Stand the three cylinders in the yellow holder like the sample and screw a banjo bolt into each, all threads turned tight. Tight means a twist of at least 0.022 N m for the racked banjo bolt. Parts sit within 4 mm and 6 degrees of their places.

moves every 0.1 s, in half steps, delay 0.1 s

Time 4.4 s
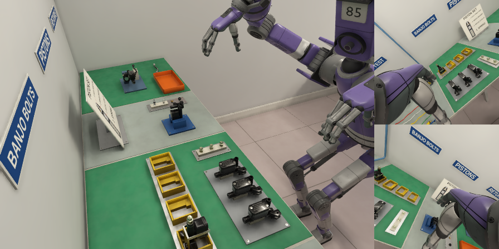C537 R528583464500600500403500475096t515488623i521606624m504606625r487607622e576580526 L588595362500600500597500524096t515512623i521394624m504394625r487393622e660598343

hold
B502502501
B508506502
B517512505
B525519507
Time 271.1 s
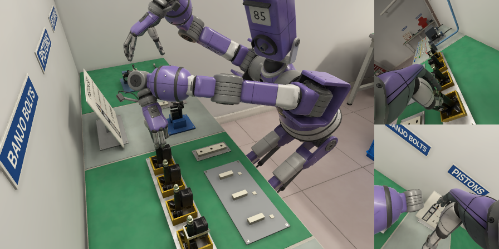C537 R459583462500600500406500465096t515488623i521606624m504606625r487607622e500581527 L466646414501600500448500585016t515468624i524438625m506438625r490460566e527601425

hold
hold
hold
L500500500500502500500t500497500i500503500m500503500
L500500500500504500500t500495500i500504500m500505500
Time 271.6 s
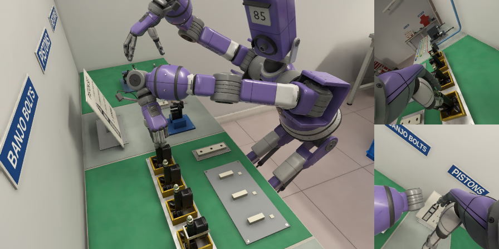C537 R459583462500600500406500465096t515488623i521606624m504606625r487607622e500581527 L466645414501600500447500585016t515468624i524438625m506438625r490460566e526601426

L500500500500506500500t500495500i500505500
L500500500500512500500t500495500i500505500m500505500
L500502500500534500500t500500499i500505500m500500499e514474449
L500502500500556500500t500501499i500505500m500499499
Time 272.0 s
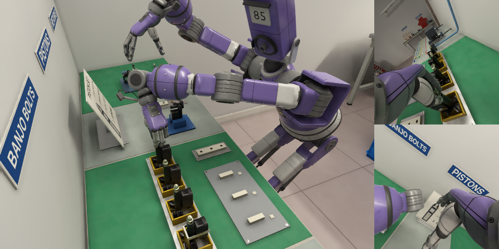C537 R459583462500600500406500465096t515488623i521606624m504606625r487607622e500581527 L466645414501600500451500587008t515465625i524442625m506441626r490460566e527599423

L500500500502568502500t500495499i500501499m500503499
L502500502502584500500t501489498i499502499m500506499r500500499
L502500502502604500500t501484496i499504498m500508498r500500497e548478400
L502500500502616500500t500484495i498506498m500509497
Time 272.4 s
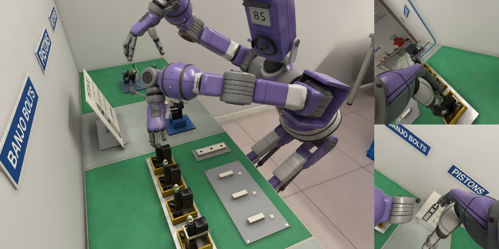C537 R459583462500600500406500465096t515488623i521606624m504606625r487607622e500581527 L466646414501600500499500600007t516465625i524444625m506442626r490460566e534591407

L502502498502622500500i498507497m500509496r500500497
L502502500502622500500t497486495i498508497m500507496r500500497e568506402
L502502500502622500500t495487495
L502500500502616502500i497512496m500504498r500500497e560528425
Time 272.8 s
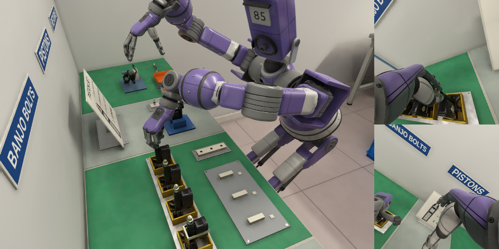C537 R459583461500600500407500465096t515488623i521606624m504606625r487607622e500581527 L467646414502600500576499565004t519462624i525441626m505445625r490460562e546591385

L500500498502608502500i497511496r500499497
L500500498504602500500i496514495m501501500
L500500498502596500500
L498500498502592500500t500488496i497512496m501500500r500499498
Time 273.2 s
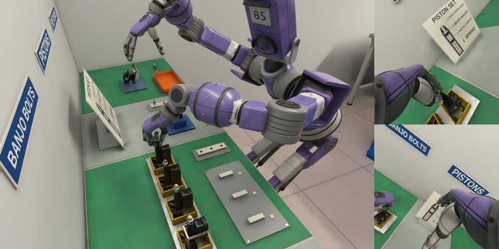C537 R459583462500600500406500465096t515488623i521606624m504606625r487607622e500581528 L467646414501600499600499498002t515461624i525441626m505447624r490459559e556598373

L498500498502596500500i497511496e467564511
L498500500500602500500e445580533
L500502498500590500500r500499499
L502502500502554500500
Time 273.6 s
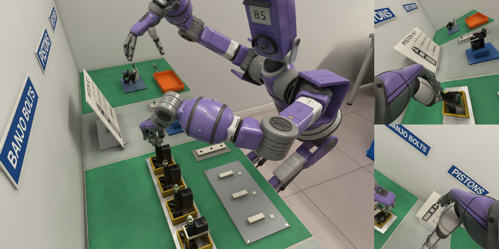C537 R459583462500600500406500465096t515488623i521606624m504606625r487607622e500580528 L467645414501600500569499427003t515461624i525441626m506446624r490458556e550612374

hold
hold
L500502500
hold
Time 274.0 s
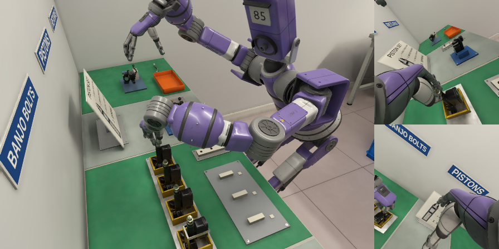C537 R459583462500600500406500465096t515488623i521606624m504606625r487607622e500581527 L467645413500600501550501413003t515461624i525441626m506446624r490457556e546614378

Lt500493498i498507498m500500501
L500500500500496500500t500499500i500501500m500500501
L500502500500494500500t500501500i500499500m500499500
L500502500498494500500t500501500i500499500m500498500
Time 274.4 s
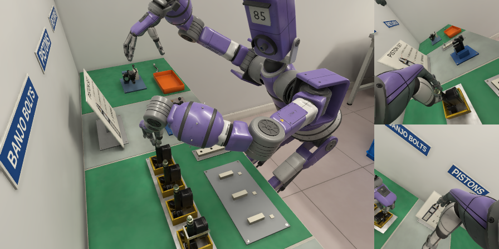C537 R459583462500600500406500465096t515488623i521606624m504606625r487607622e500581527 L467645414500600501551500414004t515462624i525441627m506446624r490457556e546614378

L500502502500494500500t500502500i499498500m500497500
L502500502500494500500t500502499i500497499m500496500
L502500500500478498500t500507500i499494499m500490501r500501503
L500500500498444498500t500507500i499496499m501489501r500502506
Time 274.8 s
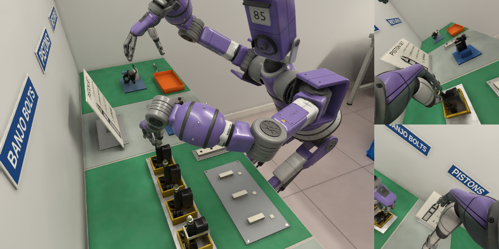C537 R459583462500600500406500465096t515488623i521606624m504606625r487607622e500581527 L467646414500600500555500416008t515464624i525438626m506444623r490457556e547614377

L500500502498414500500m501490501r500503507
L502498502500402502500t500502500i499500500m500498501r500501506e534470473
L500498502500398502500r500500504
L500500504500394500500i500501500r500500503e495476508
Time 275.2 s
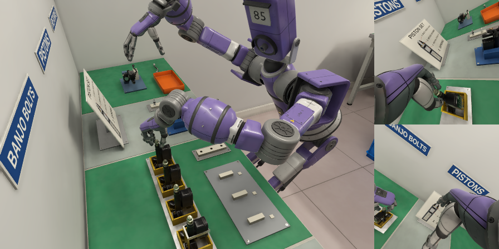C537 R459583462500600500406500465096t515488623i521606624m504606625r487607622e500581527 L467646414501600499586498448022t515471624i524434625m507433625r490460562e554611371

L498500504500388500500m500501500
L498500502500382500500
L496500502500378500500e441470567
L496500502498378500500
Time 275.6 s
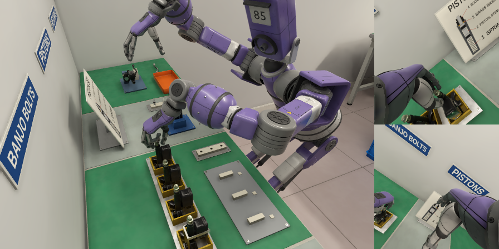C537 R459583462500600500406500465096t515488623i521606624m504606625r487607622e500581528 L467646414501600500593499536021t515471624i524435626m506435625r490460566e549606376

L498498502498380500500e435478592
L500502502498380498500e442464605
L500502500498378496500e450458621
L500498500498394498500e455482612
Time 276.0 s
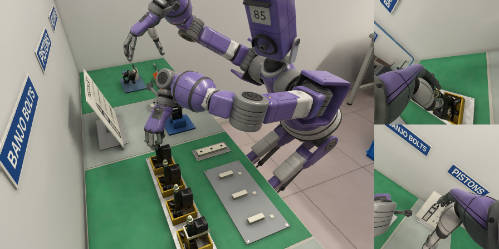C537 R459584462500600500406500465096t515488623i521606624m504606625r487607622e500581528 L466646414500600501531499595021t515471624i524435626m506435625r490460566e536599395

L498494502498422500500
L500500500500440500500e476516568
L502504500500448498500e482512572
L500502500498452498500
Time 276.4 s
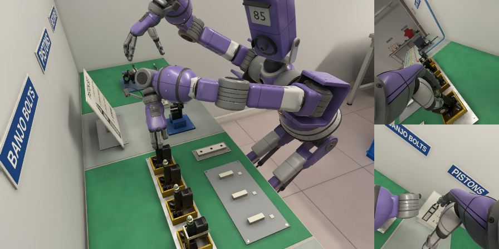C537 R459583462500600500406500465096t515488623i521606624m504606625r487607622e500581527 L466646414501600500467500595021t515471624i524435626m506435625r490460566e529599415

L498498502498470500500
L498496502500490502500
L500498498
hold
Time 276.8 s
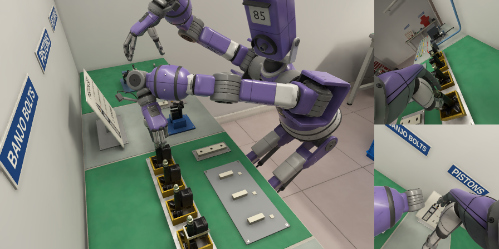C537 R459583462500600500406500465096t515488623i521606624m504606625r487607622e500581528 L466646415501600500447501585021t515471624i524435626m506435625r490460566e526601427

hold
hold
L500500500500502500500t500495500i500506500m500505500
L500500500500504500500
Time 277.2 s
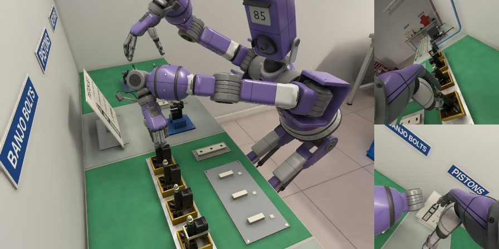C537 R459583462500600500406500465096t515488623i521606624m504606625r487607622e500581528 L466646414501600500447500585021t515471624i524435626m506435625r490460566e526601426

L500500500500506500500i500506500m500505500
L500500500500506500500t500496500i500506500m500505500
L500500500500506500500t500496500i500506500m500505500
L500502500500512500500t500496500i500506500m500501500
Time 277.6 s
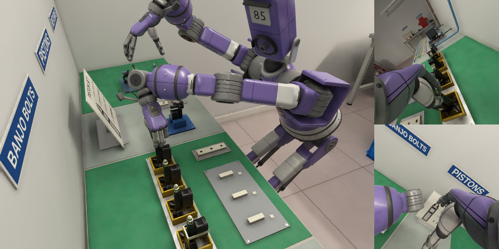C537 R459583462500600500406500465096t515488623i521606624m504606625r487607622e500581528 L466646414501600500450500587010t515466624i524442626m506441626r490460566e527600424

L500502500500536500500t500497499i499502499m500502499e515482443
L500500500502560500500t501492497i498504498m500504498r500500498
L500500500502572500500t501487495i498506497m500507497r500500497
L502500500502588500500t501486495i498507497
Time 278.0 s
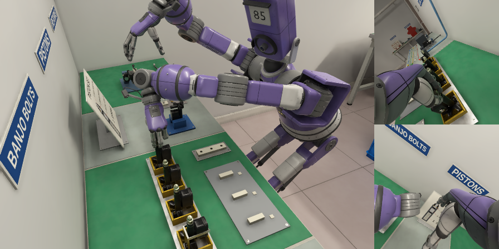C537 R459583462500600500406500465096t515488623i521606624m504606625r487607622e500581528 L466646414501600500474500596007t515465624i524445626m506442626r490460566e530596414

L502500500502606500500r500500497
L502500500502618502500i498508497r500500497
L502500502502618502500t498488496e566492402
L502500502502622500500t497490496m500503498r500500497
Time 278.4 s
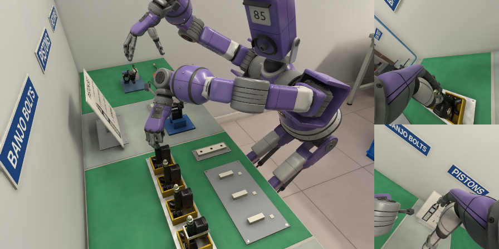C537 R459583462500600500406500465096t515488623i521606624m504606625r487607622e500581528 L466646414501600500536500593005t517464624i524443626m506444625r490460562e540591394

L502500502502622500500t497493497i498508497m500500499e567520414
L502500498502616500500t497492497r500499497
L502500498502606500500t497491497i497511496m501498501
L500500498502598500500t500489497i496513496m501500501r500499498
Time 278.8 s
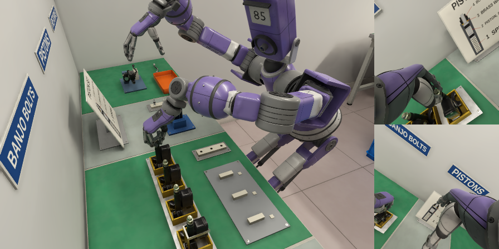C537 R459583462500600500406500465096t515488623i521606624m504606625r487607622e500581528 L467646414501600500595499531004t516463623i525441626m505447623r490460559e553594377

L498500498502596500500t502489497r500499499
L498500498502594500500r500499499
L498500498502598500500i498511495r500499499e469570513
L500500498500604500500e447576537
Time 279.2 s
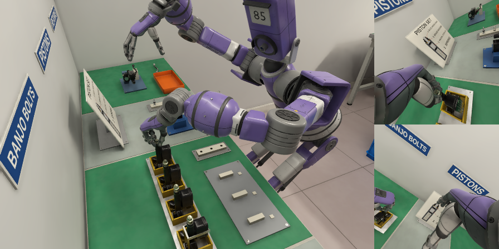C537 R459583462500600500406500465096t515488623i521606624m504606625r487607622e500581528 L467646414501600500588499452004t514463624i524442627m506446624r490458556e555604372

L502502498502580500500
L500502500502540500500i496512496m500499501r500499500
hold
L502502500498502500500
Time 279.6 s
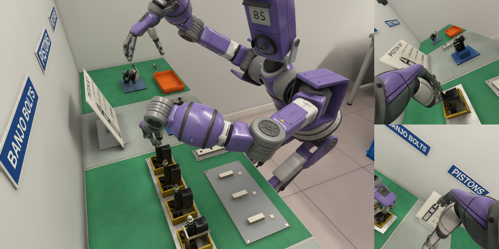C537 R459583462500600500406500465096t515488623i521606624m504606625r487607622e500581528 L467646414501600501552501414003t514463624i525443626m506447624r490457556e546615378

hold
Lt502489496i498511496
L500502500498498500500t501495498i499505498m500499500
L500502500498496500500t500501500i499500500m500499500
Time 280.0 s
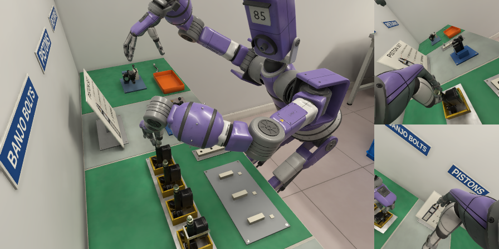C537 R459583462500600500406500465096t515488623i521606624m504606625r487607622e500581528 L467646414501600501550500413004t514463624i524442626m506447624r490457556e546615378

L500500500500494500500i499499500
L500500500500494500500t500501500i500498500m500498500
L500500500500494500500t500502500i500498500m500497501
L500500502500492500500t500503500i500497500m500496501
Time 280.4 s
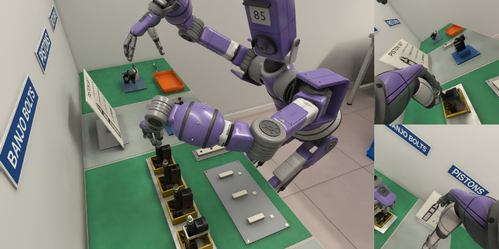C537 R459583462500600500406500465096t515488623i521606624m504606625r487607622e500581528 L467646414500600500552500415007t514465624i524441627m506446623r490457556e547615378

L500500502500468500500t501507500i499493499m500490501r500502504
L500500500498432498500t501505501i499495499m501489502r500503506
L502500500498408500500t501503500i500497499r500503507
L502500502500402500500m501498501r500501506e532466477
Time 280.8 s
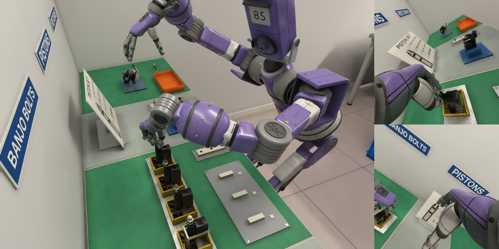C537 R459583462500600500406500465096t515488623i521606624m504606625r487607622e500581528 L467646414501600499573499432020t515470624i523435626m506437624r490459559e550614374

L500500504502400500500i500501500m500501500
L500500502500394500500i500501500e489480513
L498498504500386500500r500500501
L496498502500380502500r500500501
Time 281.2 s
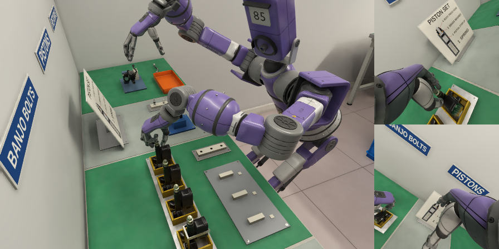C537 R459583462500600500407500465096t515488623i521606624m504606625r487607622e500581527 L467646414502600500600498499021t515471624i524435625m506435625r490460565e553608372

L498500502498378500500e440468571
L498500502498380498500
Re502500502 L498498502498380498500e436476598
L500504502498378498500e439464613
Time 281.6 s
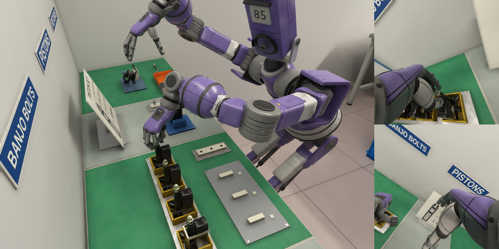C537 R459583462500600500406500465096t515488623i521606624m504606625r487607622e500580528 L467645414500600501564499577021t515471624i524435625m506435625r490460566e542602386

L500500502498380498500e448462623
L500496502498402500500e459484606
L500498502498426500500
L500500500500442500500e474516570
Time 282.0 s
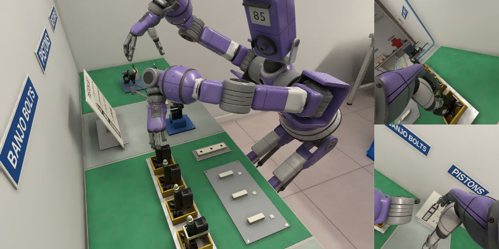C537 R459583462500600500406500465096t515488623i521606624m504606625r487607622e500580528 L466646414501600500486500599021t515471624i524435625m506435625r490460566e531597409

L500506498500446498500e479514584
L498500500500458500500
L498494502500480502500
hold
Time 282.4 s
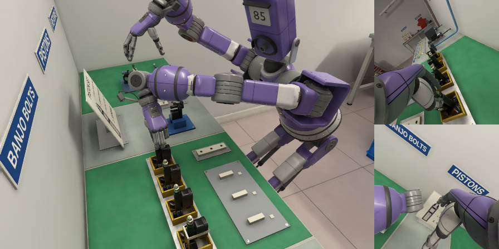C537 R459583461500600500406500465096t515488623i521606624m504606625r487607622e500580528 L466646414501600500451500587021t515471624i524435625m506435625r490460566e527600425

hold
hold
L500500500500502500500t500497501i500505500m500505500
L500500500500504500500
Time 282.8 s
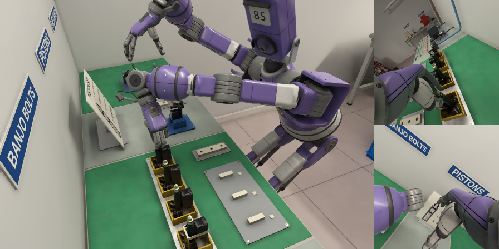C537 R459583461500600500406500465096t515488623i521606624m504606625r487607622e500580528 L466646414501600501447500585021t515471624i524435625m506435625r490460566e527601426

L500500500500506500500t500496500i500505500m500505500
L500500500500506500500t500494500i500506500m500505500
L500502500500506500500t500494500i500505500m500505500
L500502500500510500500t500495500i500506500m500505500
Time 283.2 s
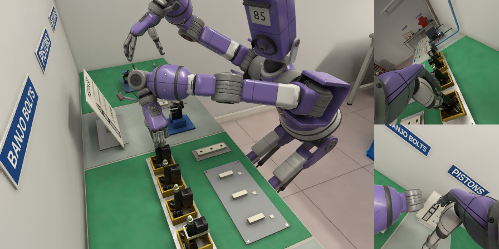C537 R459583462500600500406500465096t515488623i521606624m504606625r487607622e500580528 L466646414501600500449500586012t515467625i524440626m506440625r490460566e527600424

L500502500500518500500t500496499i499502499m500502499
L500502500500528500500t501490496i499505497m500504497r500500498e509488459
L500500500500540500500t502483493i498507496m499507496r500500497
L500500500500550500500t502482493i498509497
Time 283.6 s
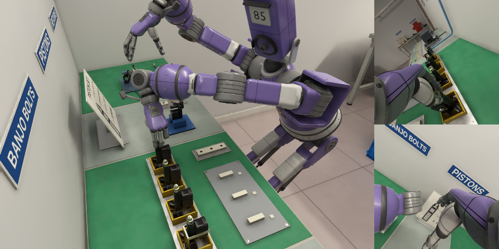C537 R459583462500600500406500465096t515488623i521606624m504606625r487607622e500580528 L467646414501600500461500592007t515465625i524443626m506443625r490460566e529597418

L500500500500558500500r500500497
L500500500502564500500t501485495m500507497r500500497
L502500498502568500500i498510496
L502500498502568500500r500500497
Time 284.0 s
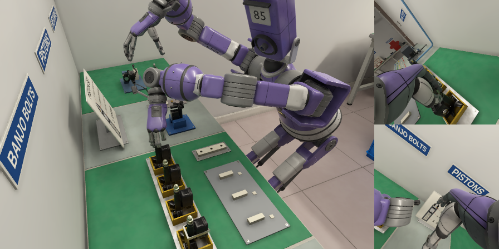C537 R459583462500600500406500465096t515488623i521606624m504606625r487607622e500580528 L467646415501600500503500600004t515463624i524443626m505445625r490460562e534592406

L502500500502568500500
L500500500502566500500
L500500498500566502500t500485494i497511496m500503498r500499498
L500500498500568502500e538502447
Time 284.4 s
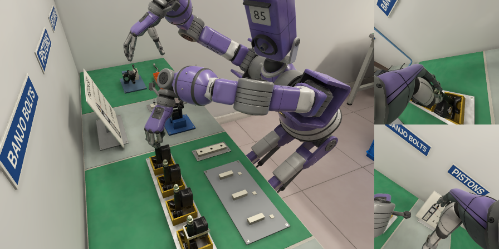C537 R459583462500600500406500465096t515488623i521606624m504606625r487607622e500580528 L467646414501600500551499586003t516462624i525442626m506447624r490460559e541590392

L502500500502568500500
L502500500502568500500t500486495r500499499
L500500498502566500500
L500500498502566500500e533516461
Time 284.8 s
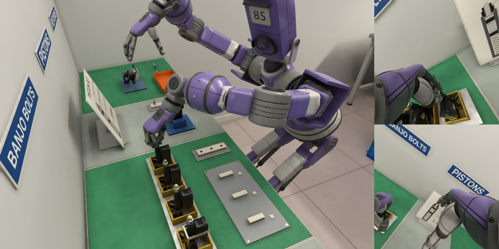C537 R459583462500600500406500465096t515488623i521606624m504606625r487607622e500580528 L467646414501600500583500555003t516462624i525442626m505447623r490459557e549592381

L500500498502568500500i497512495m501502500r500499499
L500500500500568500500
L500500498500568500500
L500500498500568500500
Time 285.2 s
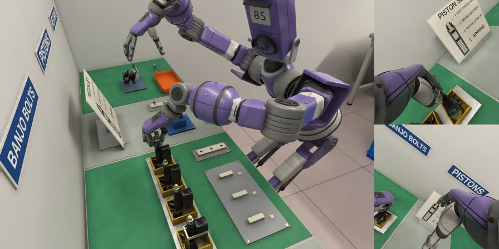C537 R459583462500600500406500465096t515488623i521606624m504606625r487607622e500580528 L467646414500600500600500502003t516462624i525443625m506447623r490457556e555597374

L500500498500568500500
L500500498500568500500t498485494i496513495m500499500
L500500500500570500500t497490496i497510496m500497501e483526507
L500500500500572500500i497511496
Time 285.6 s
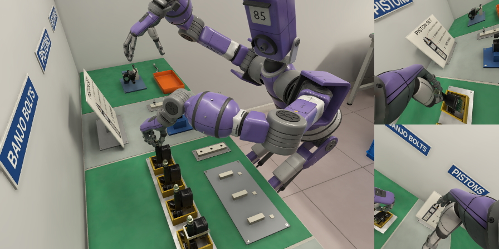C537 R459583462500600500406500465096t515488623i521606624m504606625r487607622e500580528 L467646414500600500589500454003t517463624i525442626m506448623r490457556e555604371

L500500500500568498500m501496502
L500502500500564498500t498490497
L500502502500542500500
Li497513496
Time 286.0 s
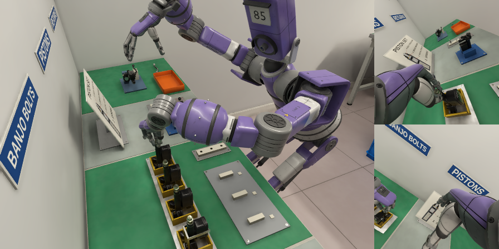C537 R459583462500600500406500465096t515488623i521606624m504606625r487607622e500580528 L467646413501600500556500417003t516462624i525441626m506448623r490457556e548609377

Lt499487495i497513495
Lt500486495i497514495m500497502
Lt500485494i496514494
L500500500500500500500i496514494
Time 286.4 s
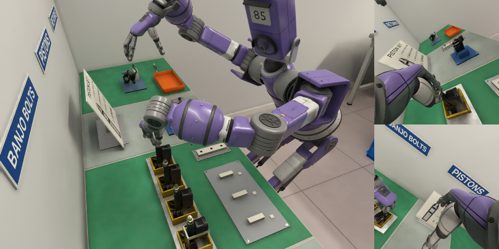C537 R459583462500600500406500465096t515488623i521606624m504606625r487607622e500580528 L467645414500600501550500413003t515462624i525442626m506448623r490457556e547610378

hold
Lt501486495i498513495
hold
Lt501488496i498511496
Lt500495499i498505499m500499501
Lt500501500i499500500m500500499
Lt500501500i499499500m500499500
Lt500502500i499499500m500498500
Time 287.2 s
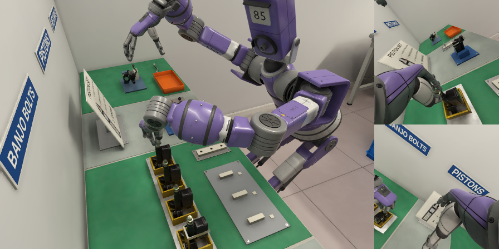C537 R459583462500600500406500465096t515488623i521606624m504606625r487607622e500580528 L467645414500600501550501413004t514463624i524440626m506448623r490457556e547610378

Lt500502499i499498499m500497500
Lt500504499i500496499m500493500
Lt500506500i500495499m500489501r500502505
Lt501505501m501488502r500503506
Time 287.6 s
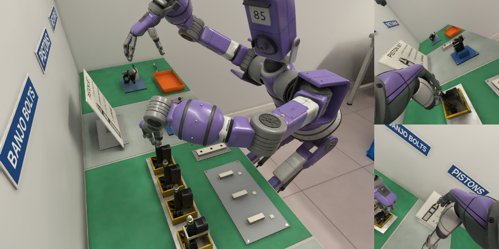C537 R459583462500600500406500465096t515488623i521606624m504606625r487607622e500580528 L467645414500600501550500413012t514466623i524437625m506442623r490457556e547610378

Li500499500m501493502r500503507
Lt501502501m501499501r500501505
Lr500500504
hold
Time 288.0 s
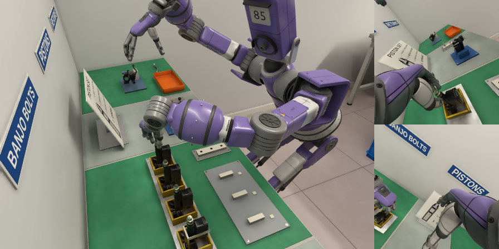C537 R459583462500600500406500465096t515488623i521606624m504606625r487607622e500580528 L467645414500600501550500413022t515471624i524435625m507434625r490460563e547610378

hold
L500498500t500504500i500496500m500496500
L500492502t500510500i500490500m500490500
L500476502t500515500i500486500m500485500
L500458502t500516500i500485500m500485500
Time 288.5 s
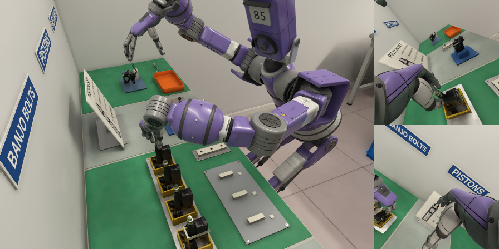C537 R459583462500600500406500465096t515488623i521606624m504606625r487607622e500580528 L467645414500600501550500413029t515475625i524431625m507431625r490460566e547610378

L506444503
L519438506
L539438513
L556440519e534464475
